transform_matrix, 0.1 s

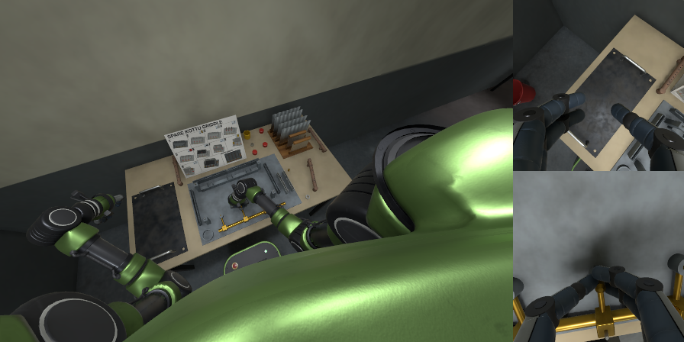R 405 -57 46, 0 -9 -100, -3 -100 9, 0, tips 0 -9 144, 12 1 142, -12 12 146. L 482 414 356, 32 30 -90, 57 -82 -7, 30, tips 0 24 146, 12 -23 147, -12 -23 147. Base. Camera 94 -24 1003, 44 -19 -88, -39 -92 0
right matrix: 1.000 -0.028 0.001 0.405 -0.028 -0.996 -0.085 -0.057 0.004 0.085 -0.996 0.046; gripper: 0.000; thumb: 0.000 -0.009 0.144; index: 0.012 0.001 0.142; middle: -0.012 0.012 0.146
left matrix: 0.753 0.573 0.322 0.482 0.494 -0.817 0.298 0.414 0.434 -0.065 -0.899 0.356; gripper: 0.030; thumb: 0.000 0.024 0.146; index: 0.012 -0.023 0.147; middle: -0.012 -0.023 0.147
base: 0.000 0.000 0.000

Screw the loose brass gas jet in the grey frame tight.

right matrix: 0.833 -0.554 -0.001 0.402 -0.554 -0.833 -0.001 -0.061 0.000 0.001 -1.000 0.046; thumb: 0.000 0.003 0.138; index: 0.012 0.000 0.142; middle: -0.012 -0.003 0.140
left matrix: 0.754 0.573 0.321 0.481 0.494 -0.817 0.299 0.414 0.434 -0.067 -0.899 0.356; thumb: 0.000 0.024 0.145; index: 0.012 -0.023 0.146; middle: -0.012 -0.023 0.146
